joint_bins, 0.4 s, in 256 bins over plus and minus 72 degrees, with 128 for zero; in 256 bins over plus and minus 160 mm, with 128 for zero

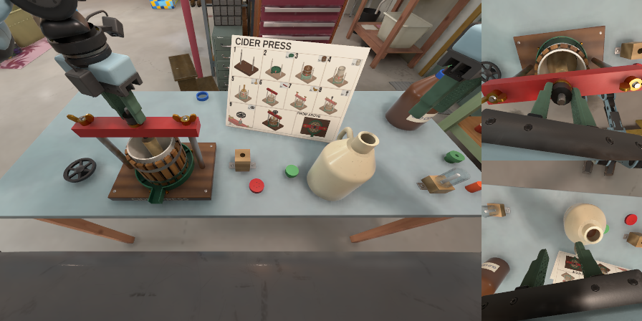R joints 147 64 -94 108 108 -105 28, 452 -347 1050, 0 0 -100, -30 95 0, 46. L joints -37 131 81 106 106 -93 -142, 489 240 999, 0 0 -100, -33 -94 0, 31. Torso joints 360. Base. Head 0 56. Camera 201 0 1249, 56 0 -83, 0 -100 0

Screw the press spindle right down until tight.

128 128 128 128 128 128 128 107 128 128 128 128 128 128 128 187 128 128 128 128 128 128
